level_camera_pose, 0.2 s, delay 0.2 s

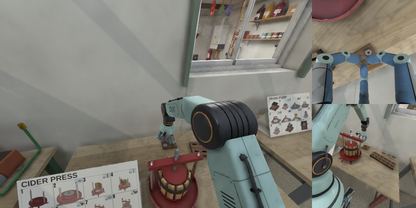R 71 570 502, 0 100 2, -61 -1 79, 20, tips 0 -19 132, 15 9 132, -15 9 132. Base. Camera 693, 0 50 86, 100 0 0
R518643376500600502439499579020t500500500i500500500m500500500 B500500500

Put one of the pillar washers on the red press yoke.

R507622354500600500418500558005t500502499i496498498m505497498
